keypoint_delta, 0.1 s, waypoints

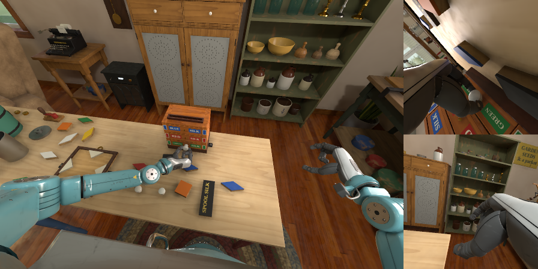R 368 449 278, -35 74 57, 48 -38 79, 41, tips 15 8 124, 15 85 125, 6 43 74. L -75 598 414, 11 20 97, -95 -26 16, 12, tips 15 -26 124, 16 -62 125, 7 -45 62. Base. Camera 651, 0 76 64, 100 0 0

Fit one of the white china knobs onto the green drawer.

R501500500497501496501498503t500500500i500501500m500500500 L500500500495499500503501499t500502500i500499500m500500500 B500499501
